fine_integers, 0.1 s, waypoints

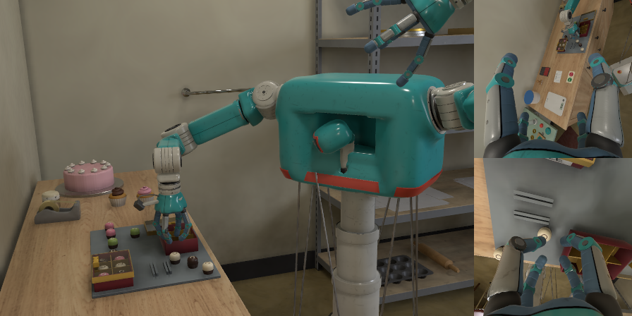R 426 -342 79, -1 -1 -100, -93 -37 1, 34, tips 0 -24 123, 24 0 123, 0 24 123, -23 0 123. L 498 256 578, 21 -79 -58, -97 -26 1, 126, tips 0 73 123, 73 0 123, 0 -73 123, -73 0 123. Base. Camera 1335 607 601, -76 -60 -23, -61 79 -3
42593,-34220,7872,25895,-17592,-87,3401,0,-2364,12318,2375,0,12305,0,2377,12274,-2335,0,12296,49761,25560,57839,18960,-14436,9686,12610,0,7273,12311,7281,0,12308,0,-7281,12307,-7281,0,12308,0,0,0

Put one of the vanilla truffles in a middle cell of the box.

43345,-33253,7640,26222,-17161,4,3391,0,-2334,12290,2395,0,12302,0,2394,12249,-2353,0,12293,49679,25508,57890,18940,-14446,9700,12610,0,7274,12311,7282,0,12307,0,-7282,12307,-7282,0,12307,17,-1,3
